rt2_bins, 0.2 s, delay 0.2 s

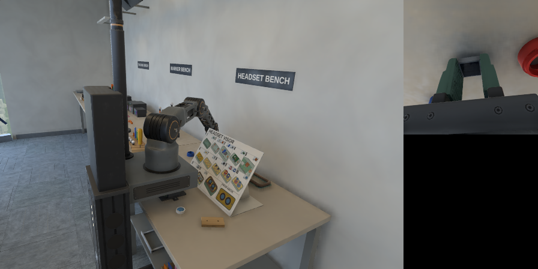R 544 360 26, 1 0 -100, -2 -100 0, 27. Base. Camera -286 -870 610, 50 81 -29, 86 -51 5

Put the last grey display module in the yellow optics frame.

0 128 128 132 128 128 128 189 128 128 128
